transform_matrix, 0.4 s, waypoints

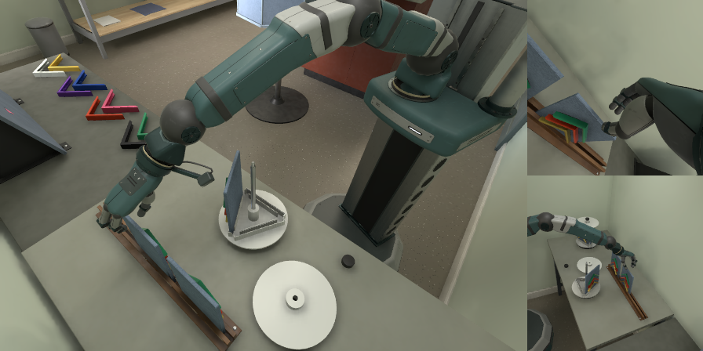R 857 -7 228, 21 -25 -94, 94 33 12, 28, tips 15 25 124, 21 68 125, 4 69 125. Base. Camera 793 381 706, -35 -56 -75, -86 51 3
matrix: -0.277 0.937 0.212 0.857 0.911 0.326 -0.253 -0.007 -0.306 0.122 -0.944 0.228; gripper: 0.028; thumb: 0.015 0.025 0.124; index: 0.021 0.068 0.125; middle: 0.004 0.069 0.125
base: 0.000 0.000 0.000

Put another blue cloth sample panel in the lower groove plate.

matrix: -0.278 0.938 0.209 0.859 0.911 0.326 -0.254 -0.007 -0.306 0.120 -0.944 0.225
